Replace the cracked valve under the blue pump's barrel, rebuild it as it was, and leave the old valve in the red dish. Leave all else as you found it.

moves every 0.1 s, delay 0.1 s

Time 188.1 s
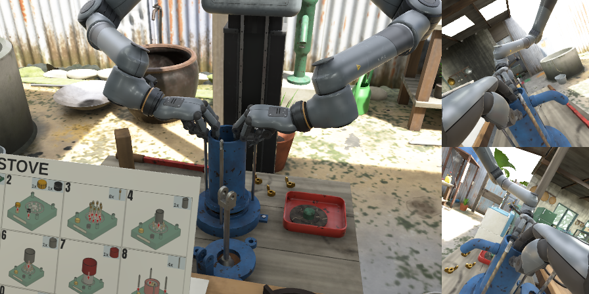C530 R495614455550586504582454468001t517539622i525558624m506555625r486543556e417568539 L517615452457587525589546494001t516462623i524443625m506447624r486457557e617555494

hold
hold
hold
R500498501 L501497501501500502500
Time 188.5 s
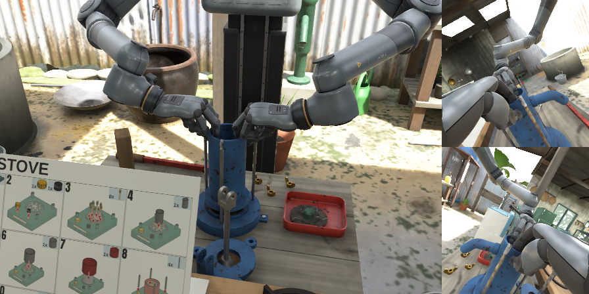C530 R495613455550586504582454468001t517539622i524558624m506555625r486543556e417567539 L517615452456587524589546494001t516462623i524443625m506447624r486457557e617554494

R500499501501500500500 L501499501502500502500
R500501500502500500500 L501501501
R501502500502500500500 L501502500502501501500
R501503501 L502502501
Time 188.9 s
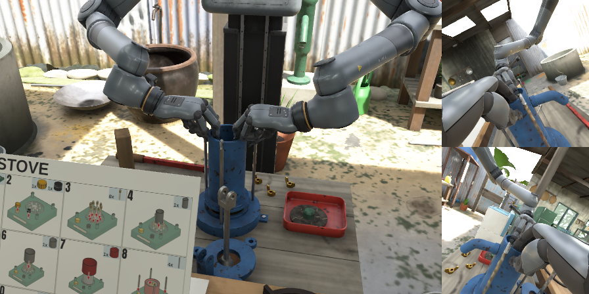C530 R495614455550587505583455467001t517539623i524558624m506555625r486543556e418568539 L517616452456586526588547495001t516463623i524443625m506447624r486457557e616555494

R500502501 L501501501
R500504502 L501503502500500501500
R500505502 L501505502
R500506501
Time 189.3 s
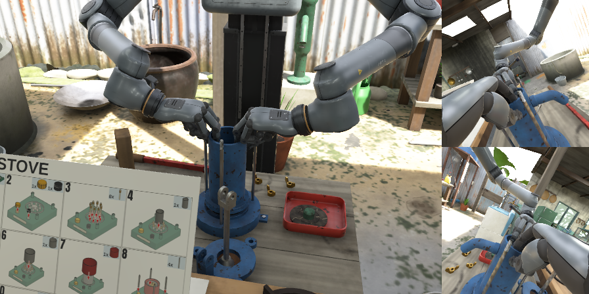C530 R495615455550587506583455467001t517540622i525558624m506555625r486543556e418568538 L517617451455586527588547495001t516462623i524443625m506447624r486457557e615556494

hold
hold
R500505502
hold
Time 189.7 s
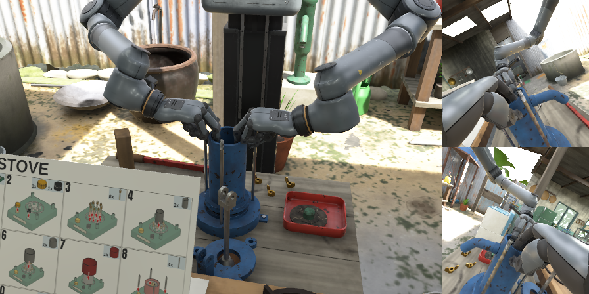C530 R495615455550587505583454467001t517540622i525558624m506556625r486543556e419568538 L517617451455585526588547495001t516462623i524443625m506446624r486457557e615556494

hold
R500501502 L500500502
R500497502 L500496503
R500494502 L500493502
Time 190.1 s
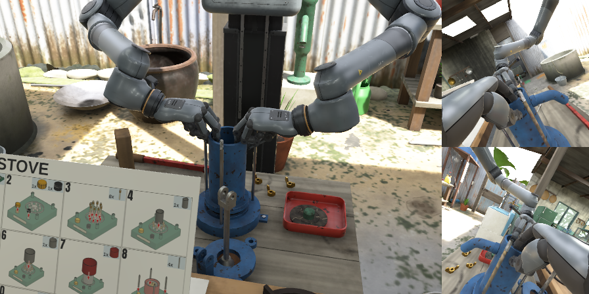C530 R495615455550587506583455467001t517540622i525558624m506556625r486543556e418568538 L517617451456586527588547495001t516462623i524443625m506447624r486457557e615556494

R500491501 L501490502
R500491501 L501490501
hold
hold
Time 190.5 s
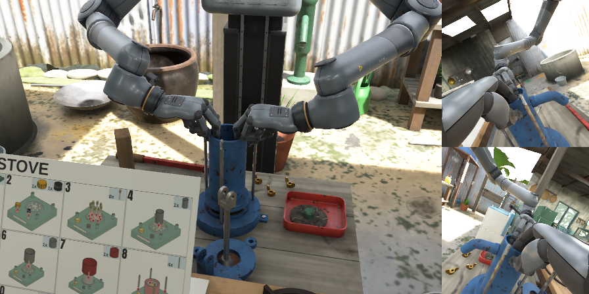C530 R495613455549587506583455467001t517539623i524558624m506555625r486543556e418567538 L517615452456586527588547495001t516462623i524443625m506447624r486457557e616556494

hold
hold
R499499500501501499500 L500498500501501501500
R499501500501502499500e500499499 L500499499502501501500
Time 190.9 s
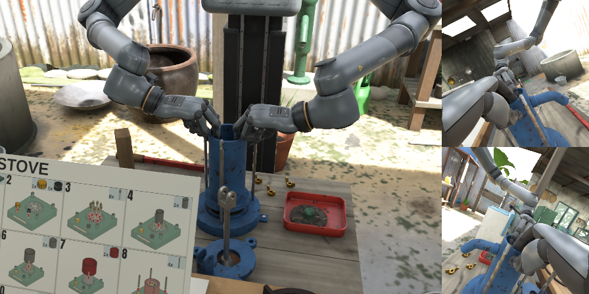C530 R495613455550587506583455466001t517539623i524558624m506555625r486543556e418567538 L517615452456586527588547495001t516462623i524443625m506447624r486457557e616555494

R499503500501501499500e501500499 L500501500
R499504500e502501499 L500502501501501500500t507467483m500514492
R500504501e502502500 L501503501
R500505502e502503500 L500504501
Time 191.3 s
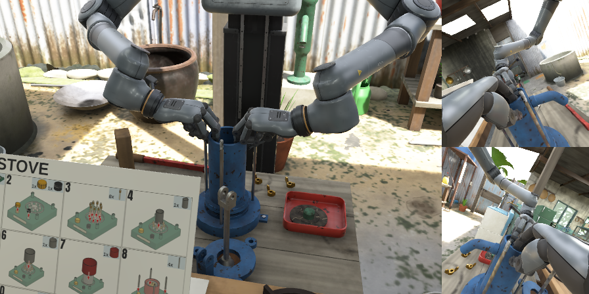C530 R495615455550586507582455465001t517540622i524558624m506556625r486543556e418567538 L517617451457585529588547495001t516462623i524443625m506447623r486457557e614556494

R499506501e501503501 L499504502
Re501502501 L499504502
hold
hold
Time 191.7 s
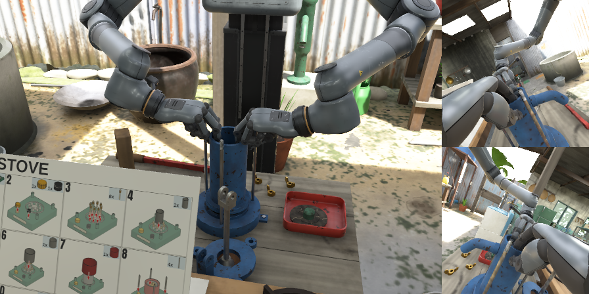C530 R496615455550586506582455465001t517540622i525559624m506556625r486543556e419568538 L518617451456585528588547495001t517462623i524443625m506447624r486457557e614557494

Rt505528486i498481491
R497505501 L497503502
hold
L498503501
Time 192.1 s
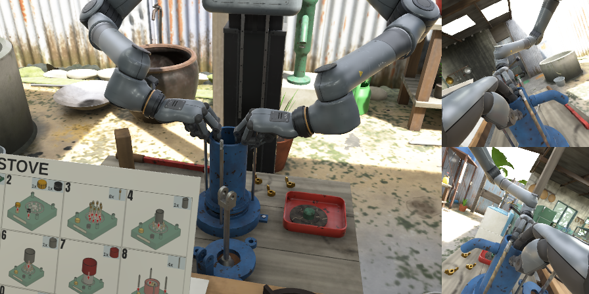C530 R496615455550586506582455465001t517540622i525559624m506556625r486543556e419568538 L518617451456585529588547495001t517462623i524443625m506447624r486457557e614557494

L499500500500500501500
R500497501 L501496502
R500493501 L501493502
R500489501 L500489501
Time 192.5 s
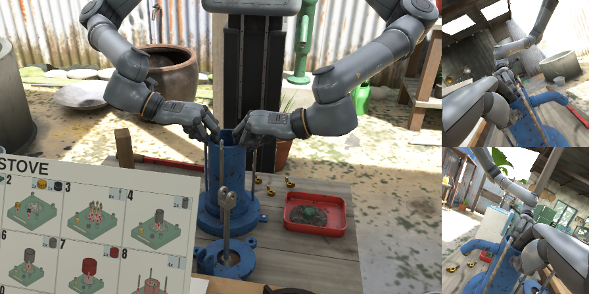C530 R495616455550586507582455465001t517540622i525558624m506556625r486543556e418568538 L517618451457585529588547495001t517462623i524443625m506447624r486457557e613557494

R500487500 L501486501e504492498
R501489501 L501488501
L501492501
hold
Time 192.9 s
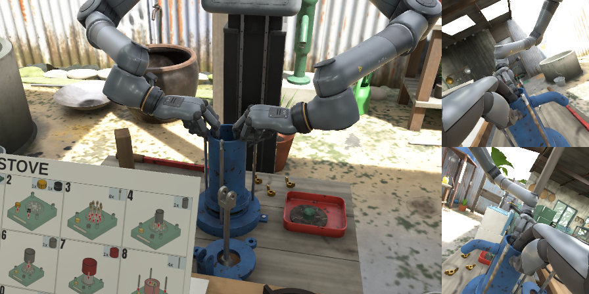C530 R495613455550586507582455465001t516540622i525558624m506556625r486543556e418567538 L517615451457586528588547495001t517462623i524443625m506447624r486457557e615555493

R499497501
hold
hold
hold
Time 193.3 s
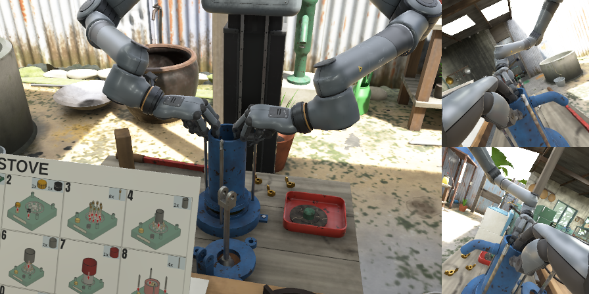C530 R495613455550586507582455465001t516540622i525558624m506556625r486543556e417567538 L517615451457585529588547495001t517462623i524443625m506447624r486457557e615555493

hold
hold
L501496503
L501495503
hold
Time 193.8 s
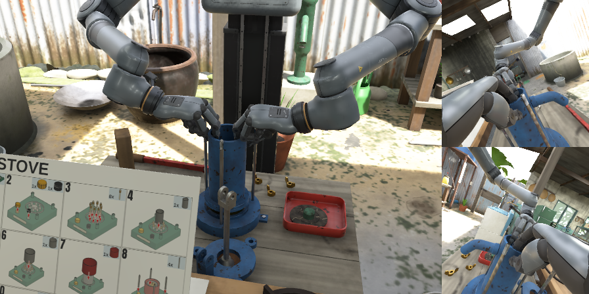C530 R495613455550586507582455465001t516540622i525558624m506556625r486543556e417567538 L517615451457585529588547495001t517462623i524443625m506447624r486457557e615555493

hold
hold
R499499502 L500498502
R499500503 L500499503
R499501503 L500499504
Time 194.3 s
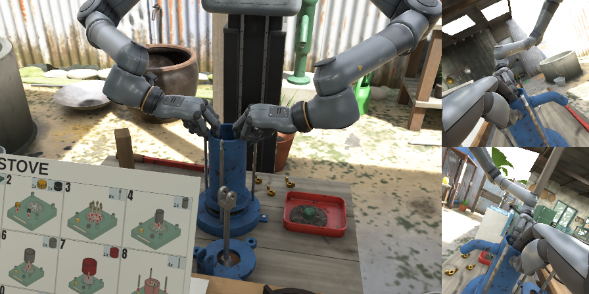C530 R495613455550586507582455465001t516540622i524558624m506556625r486543556e417567538 L517615451457585528588547495001t517462623i524443625m506447624r486457557e615555493

R499500503 L500499504
hold
hold
hold
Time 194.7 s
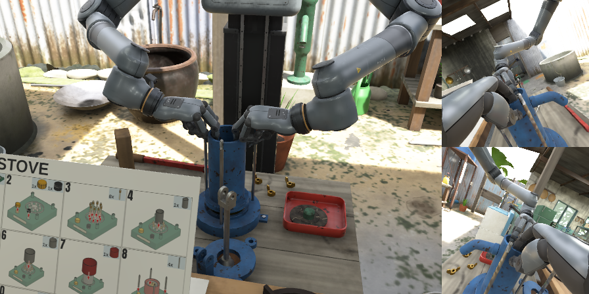C530 R495614456550586507582455465001t516540622i524558624m506556625r486543556e417567539 L517616452457585529588546495001t517462623i524443625m506447624r486457557e615555494

hold
hold
R500499501 L501498501
R500501501 L501499501
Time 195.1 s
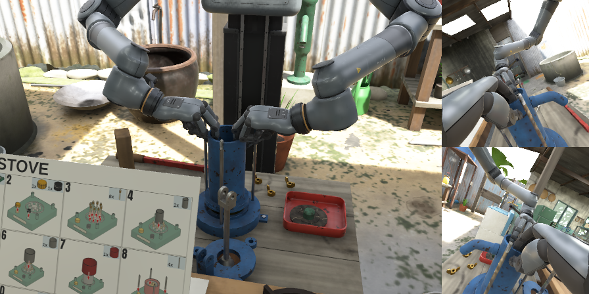C530 R495614456550586507582455465001t516540622i524558624m506556625r486543556e417567539 L517616452457585529588547495001t517462623i524443625m506447624r486457557e615555494

R500502501 L501500502
R500502501 L501500502
R500502501 L501501501
R500501501 L500500501
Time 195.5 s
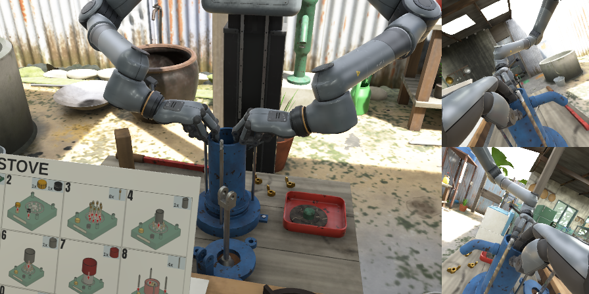C530 R495616456550586507582455465001t516540622i524558624m506556625r486543556e418568539 L517618452457585529588546495001t517463623i524443625m506447624r486457557e615556494

hold
hold
hold
hold
hold
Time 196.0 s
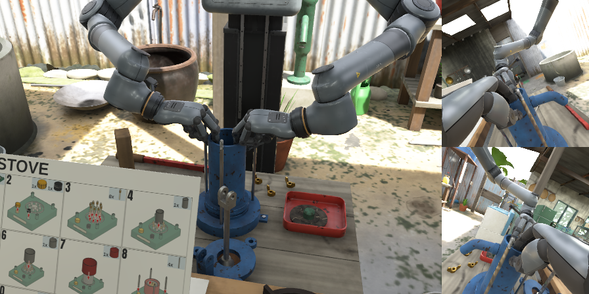C530 R495617456550586507582455465001t516540622i524558624m506556625r486543556e418568539 L517618452457585529588547495001t517463623i524443625m506447624r486457557e614557494

Lt505467484i498522490m500513493
R500500501 L501498501
R499501500 L500500501
R499502500 L500501501
hold
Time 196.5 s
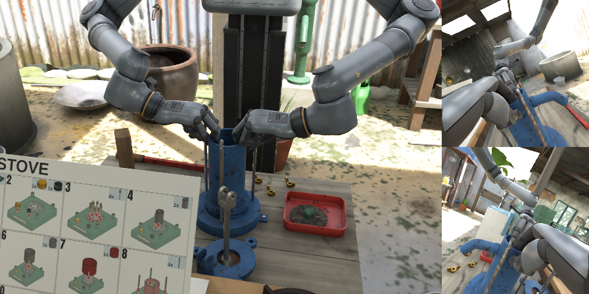C530 R495617456550586507582455465001t517540622i525558624m506556625r486543556e418568539 L517618452456585528588547495001t516463623i524443625m506447624r486457557e614557494

R499502500
hold
hold
R499504500t503516494i499489496m500490495 L499503502t503481493i499512495m500507496
R499503500t500502500i500499500m500499500 L499502502t500498500i500501500m500501500
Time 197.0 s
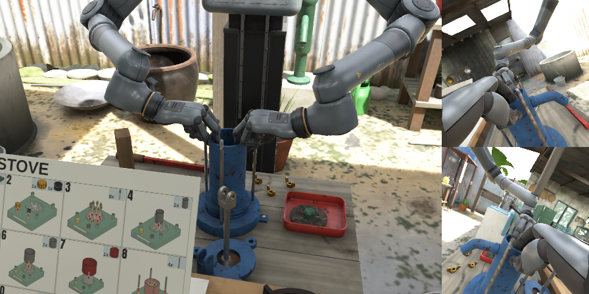C530 R495617456550586507582455465001t517540622i525558624m506556625r486543556e419569539 L517618452456585528588547495001t516463623i524443625m506447624r486457557e614557494

Rt500499500i500501500m500501500 Lt500501500i500499500m500499500
Rt500499500i500501500m500501500 Lt500501500i500499500m500498500
Rt500498499i500501499m500501499 Lt500501499i500498499m500498499
R500501501t500498499i500502499m500501499 Lt500501499i500498500m500497500
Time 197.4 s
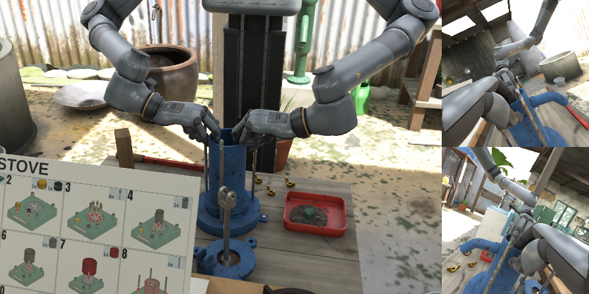C530 R495617456550586507582455465005t517538623i525561624m506559626r486543556e419569539 L517618452456585529588547495007t516466624i525441625m506445624r486457557e614557494

Rt500490500i501508500m500509499r500499503 Lt500506499i501492499m500491500r500501503
R500498501t500490501i501510501m500510499r500499505 L500499501t501511500i501490500m500488501r500502506
R499490501i501507501m500506500r500499505 L501491500i501493500r500502507
R498481501t500497501i500501500m500501500r500499505 L503482500t500504500r500501506
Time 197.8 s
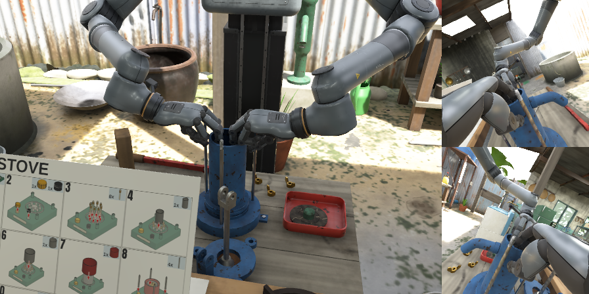C530 R495617456551586507582455465023t517529623i526569624m506568624r487542560e419569539 L517618453456585529588547495024t517474623i525432625m506435624r487459561e614557494

R497476501i500497500r500499505e490488501 L504476500m500498500e510485499
R496474501500501501500i500496500m500499500r500499504e489486501 L503475499500499499500t500499500r500500502
R488474496501504504500e487482501 L500479491499495497500
R480475491501507507500i500499500e485478501 L496484484499490494500
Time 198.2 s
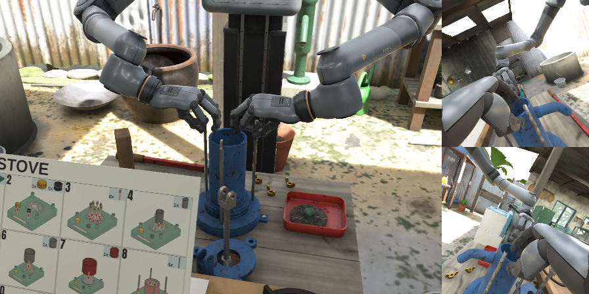C530 R493606456549587506582456464023t517527624i525567625m506567624r487541566e415564540 L518608452456586528589546496028t517476623i526431625m506432625r487459566e618552494

R473473487501509510500 L494485478499487492500r500500501
R470472487501510512500 L493484475498486492500
R471473492501510513500 L493485474498485491500
R473476500502511513500 L493487474498485491500
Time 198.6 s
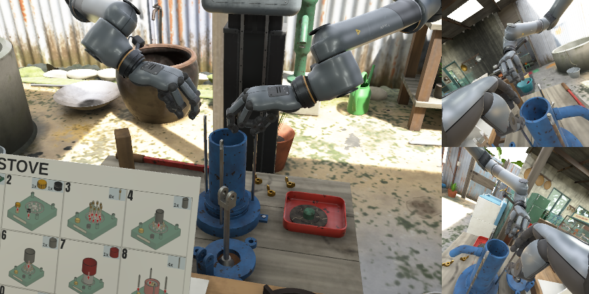C530 R481595451535594501582470451023t517527624i525567625m506567624r487541566e408553540 L515602441462591518592536513028t517476623i526431625m506432625r487459567e618544491

R474481511502511513500 L493491474498485491500e492473488
R476484520501510513500 L493495474498484491500e489471487
R479489527501510512500 L493500474498484491500
R481492531501510511500 L492504473498484491500
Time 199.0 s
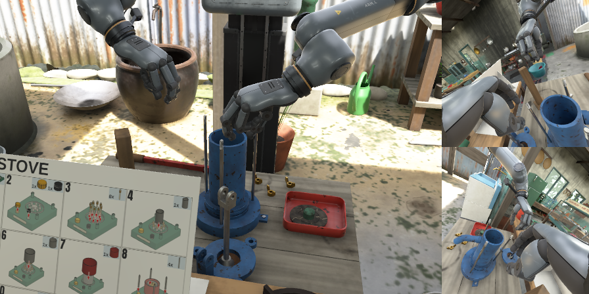C530 R469587456517599499577487438023t517527624i525567625m506567624r487541566e401540547 L513599430472596509591524534028t517476623i526431625m506431625r487459567e615532486

R485495530501508509500 L493510473498484491500
R488497526501506508500 L493514473498485491500
R491498519501505506500 L493517473497485491500
R493499512501503504500 L493518474497486492500
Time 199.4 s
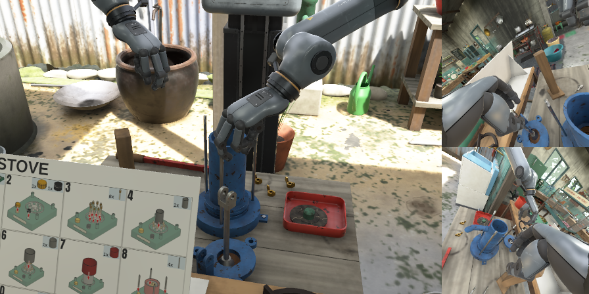C530 R462585469503600499570497429023t517527624i525567625m506567624r487541566e397527560 L510603418484599502584513553028t517476623i526431625m506431625r487459567e605526480

R497499506501501502500 L494516478498488493500
L496514482498490494500
R500500500 L497511486498492495500
L498508491499494497500
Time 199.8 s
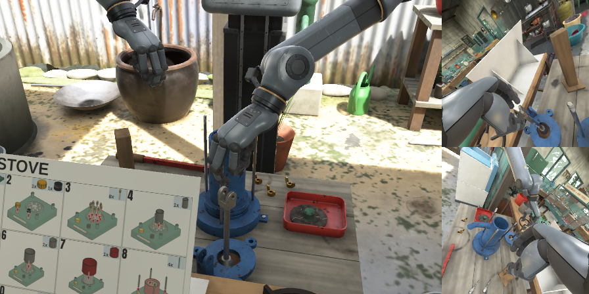C530 R461585471500600500569500428023t517527624i525567625m506567624r487541566e397523563 L508610409494600497575506566028t517476623i526431625m506431625r487459567e596530477

L499504496
L500501499
hold
hold
hold
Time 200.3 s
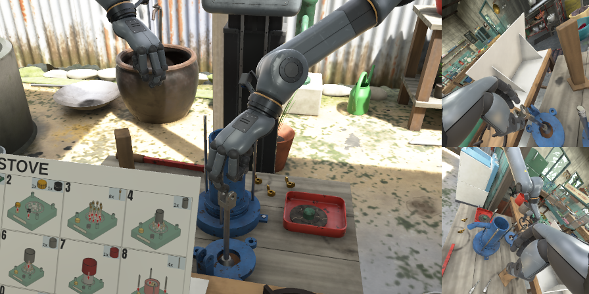C530 R461585471501600500569500428023t517527624i525567625m506567624r487541566e397523563 L507611407496600496573505569028t517476623i526431625m506431625r487459567e593532477

hold
L500501499
hold
hold
L500500500
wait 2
L497511497500501500500t500506500i501494500m500493500
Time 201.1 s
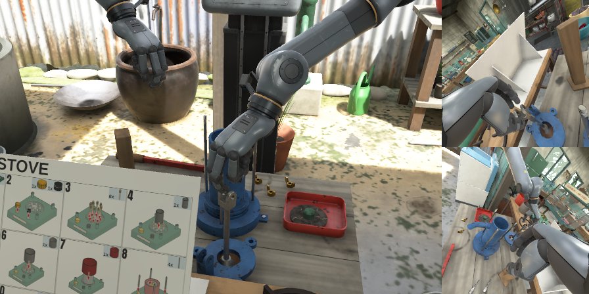C530 R461585471501600500569500428023t517527624i525567625m506567624r487541566e397523563 L507611407496600496573505568028t517476623i526431625m506431625r487459567e593533477

L495523494500502500500t500508500i501492500m500491500
L497528495m500493500e484512499
L499526497500501500500
L500521499
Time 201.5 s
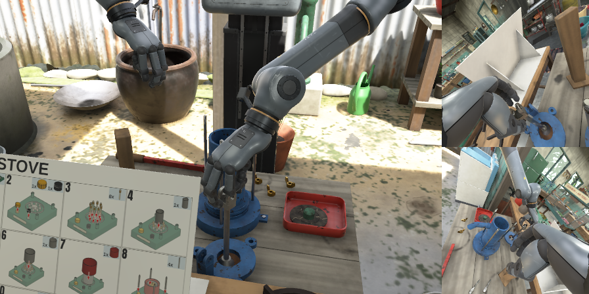C530 R461585471500600500569500428023t517527624i525567625m506567624r487541566e397523563 L506619405496600497574505567042t517482623i526424625m506424625r487459567e588536477

L500516501
L500508500
hold
hold
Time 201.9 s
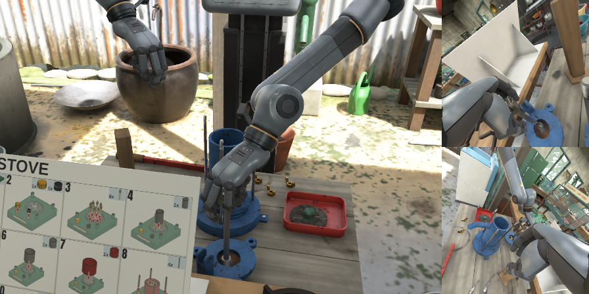C530 R461585471501600500569500428023t517527624i525567625m506567624r487541566e397523563 L506626405496600497574505567044t517483623i526423625m506423625r487459567e585540477

hold
Lt500495501i500505500m500505500
hold
Lt500495500i500505500m500505500
Lt500495500i500505500m500505500
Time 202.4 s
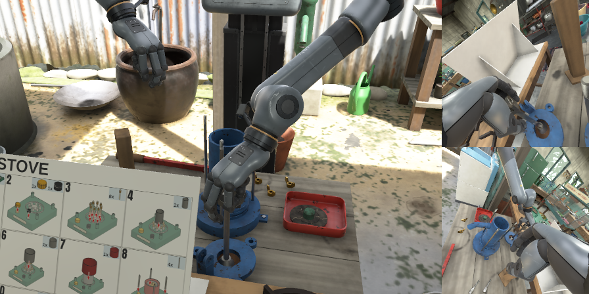C530 R461585471501600500569500428023t517527624i525567625m506567624r487541566e397523563 L506626405496600497574505567037t517480624i526427625m506427625r487459567e585540477

Lt500495500i500505500m500505500
Lt500496500i500505500m500505500
Lt500495500i500505500m500505500
Lt500495500i500505500m500505500
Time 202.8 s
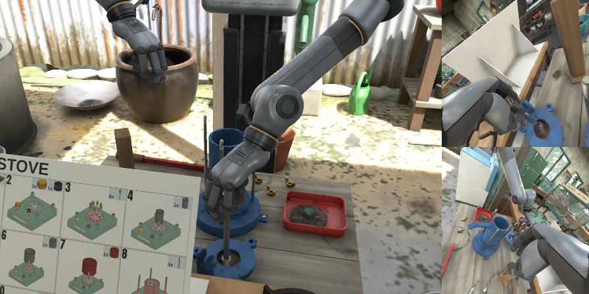C530 R461585471501600500569500428023t517527624i525567625m506567624r487541566e397523563 L506626405496600497574505567026t517475624i525433625m506433625r487459567e585540477

Lt500495500i499505500m500505500
Lt500495500i499505500m500505500
Lt500495500i499506500m500505500
Lt500495500i499506500m500505500
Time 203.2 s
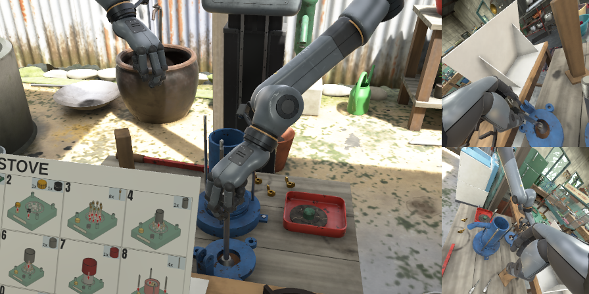C530 R461585471501600500569500428023t517527624i525567625m506567624r487541566e397523563 L506626405496600497574505567013t517469624i525439625m506439625r487459567e585540477

Lt500499500i500501500m500505500
Lm500505500
Lt500497499i500503499
Lt501483495i499511497m500505497r500500499
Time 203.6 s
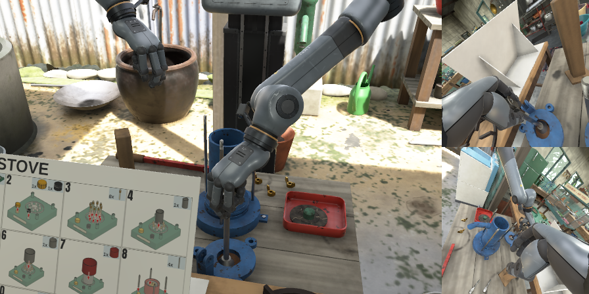C530 R461585471501600500569500428023t517527624i525567625m506567624r487541566e397523563 L506626405496600497574505567008t517468624i525441625m506445625r487459567e585540477

Lt503473490i499516495m500510494r500500497
Lt503472489i499516494m500510494
L500497500t504470487i499517493m500511494r500500497
L500493500t504467484i498519491m500512493r500500497
L500485500t505464482i498520491m500513492r500500497
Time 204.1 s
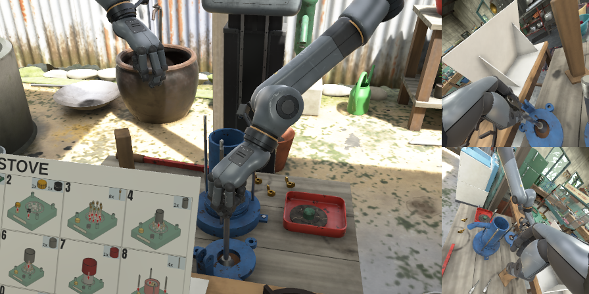C530 R461585471501600500569500428023t517527624i525567625m506567624r487541566e397523563 L506626405496600497574505567003t517464624i524443625m506447624r487459564e585540477

L500474500r500500497
L500461502r500500497
L503453505499502500500
L506443507499504500500r500499498e521465500
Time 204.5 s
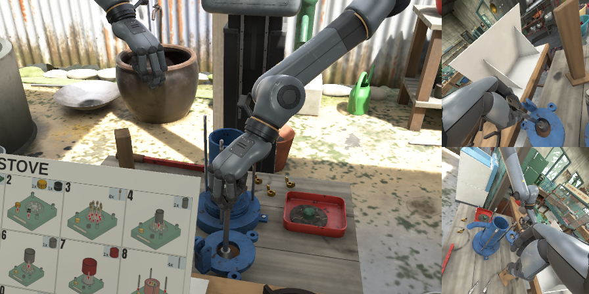C530 R461585470501600500569500428023t517527624i525567625m506567624r487541566e397523563 L506620405496600497574505567002t516464623i524444625m506447624r487459560e589536477

L508441509500506500500e520461501
L509441511500507500500
L510442513500508500500r500499498
L511443514500509500500
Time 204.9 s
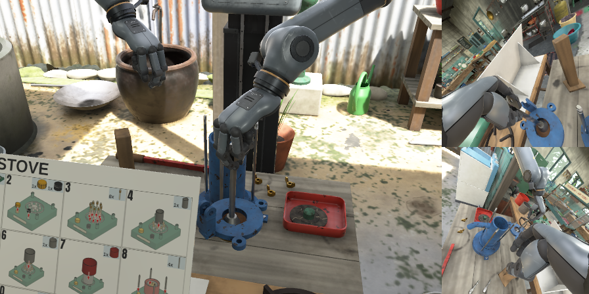C530 R461585470501600500569500428023t517527624i525567625m506567624r487541566e397523563 L509597408497600497579505561002t516464623i524444625m506447624r487458558e597522477

L511443515500509500500
L509444518500509500500e518475511
L506446522500509501500e516477511
L502451528500509501500e515480511
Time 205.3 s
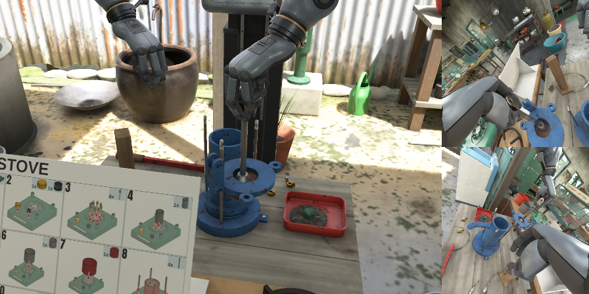C530 R461585470501600500569500428023t517527624i525567625m506567624r487541566e397523563 L514576414496600497586505550002t516464623i524444625m506447624r486457556e606512481

L498458534500509500500e514484511
L493466540500509500500e511485510
L488474545500507500500e509487509
L485483546500506500500e506489507
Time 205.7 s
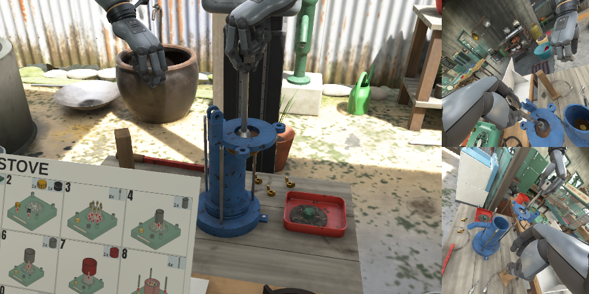C530 R461585471501600500569500428023t517527624i525567625m506567624r487541566e397523563 L513560427496600497592505538002t516464623i524444625m506447624r486457556e612504486

L485492543500506500500e503493504
L486501537501505501500t507465482e501497502
L489507530501503501500
L492511522500502500500
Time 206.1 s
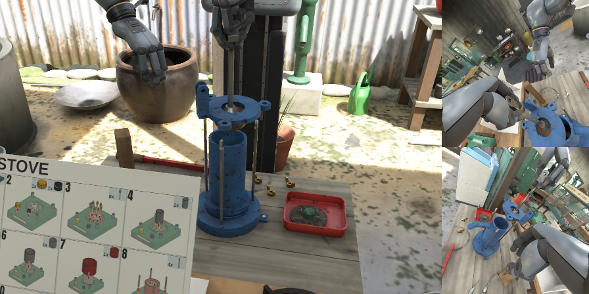C530 R461585471501600500569500428023t517527624i525567625m506567624r487541566e397523563 L507558445496600498595505530002t516464623i524444625m506447624r486457556e614501488

L495511515
L497510509
L499506504500500501500
L500502502
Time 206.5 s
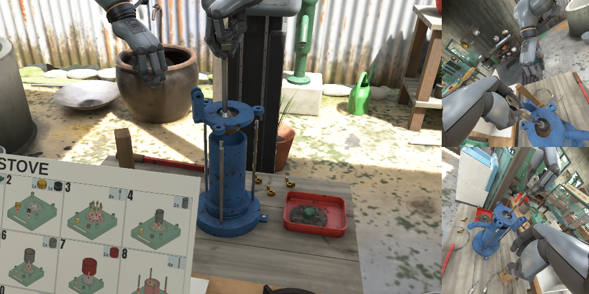C530 R461585471501600500569500428023t517527624i525567625m506567624r487541566e397523563 L504564452496600498596504528002t516463623i524444625m506447624r486457556e614503487

hold
hold
hold
hold
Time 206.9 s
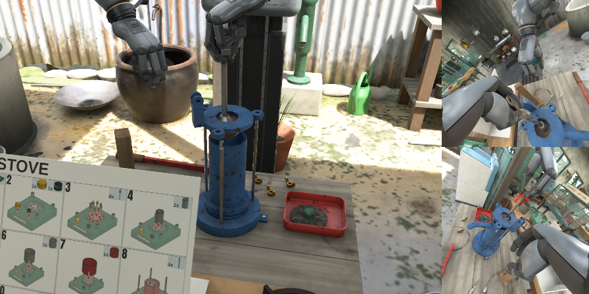C530 R461585471501600500569500428023t517527624i525567625m506567624r487541566e397523563 L504566452496600498596504528002t516463623i524444625m506447624r486457556e614504487

hold
hold
hold
hold
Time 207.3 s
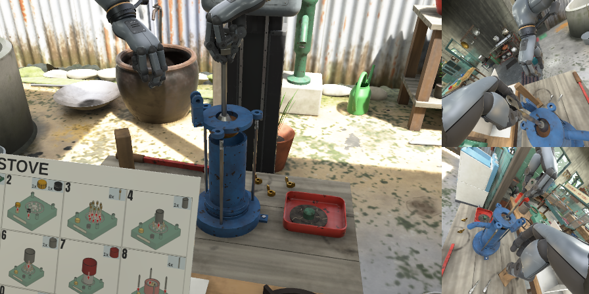C530 R461585471501600500569500428023t517527624i525567625m506567624r487541566e397523563 L504566452496600498596505528002t516463623i524444625m506447624r486457556e614504487

hold
L500494503
hold
hold
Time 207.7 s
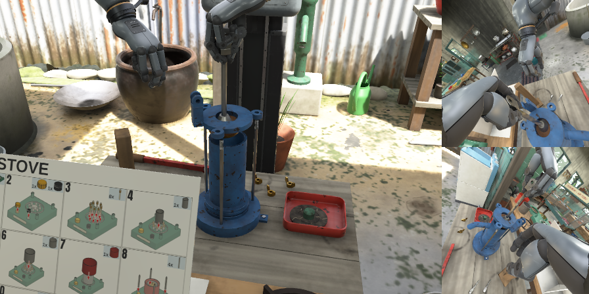C530 R461585471501600500569500428023t517527624i525567625m506567624r487541566e397523563 L504566452496600498596505528002t516463623i524444625m506447623r486457556e614504487

hold
L501495501500499501500t508465482
L501496500500497501500
L502497500499496500500
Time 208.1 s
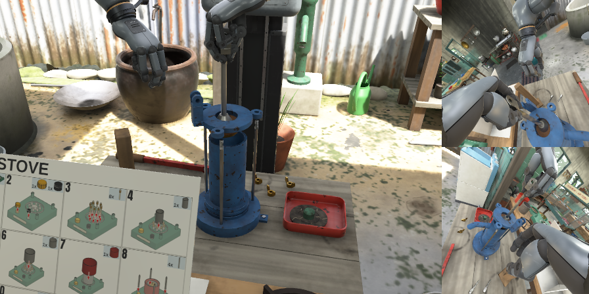C530 R461585471501600500569500428023t517527624i525567625m506567624r487541566e397523563 L504566452495600498596505529002t516463623i524444625m506447623r486457556e614504487

L501496500499496500500
L501496500500497500500
L501496500500497500500
L501497500e499498500
